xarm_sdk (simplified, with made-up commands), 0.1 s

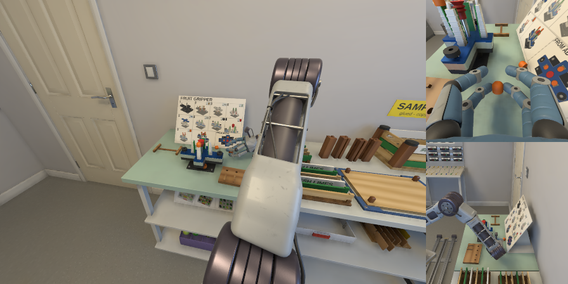R 637 -478 54, 78 45 -44, 50 -87 0, 29, tips 18 -23 147, 18 23 146, -18 18 149, -18 -15 148. Base. Head -52 31. Camera 295 119 511, 52 -68 -51, -79 -61 0
arm.set_servo_cartesian([637.4, -477.5, 53.8, 179.8, -63.7, 30.2])
arm.set_gripper_position(196)
arm.move_thumb(18.4, -22.5, 146.8)
arm.move_index(18.4, 22.6, 146.3)
arm.move_middle(-18.4, 17.6, 148.5)
arm.move_ring(-18.4, -15.3, 148.0)
base.move(0.0, 0.0, 0.0)
head.move(-52.4, 31.0)

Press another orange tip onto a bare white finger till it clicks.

arm.set_servo_cartesian([637.9, -477.4, 41.9, 180.3, -63.5, 29.9])
arm.set_gripper_position(199)
arm.move_thumb(18.4, -22.7, 146.9)
arm.move_index(18.4, 22.9, 146.4)
arm.move_middle(-18.4, 12.2, 147.1)
arm.move_ring(-18.4, -10.5, 147.2)
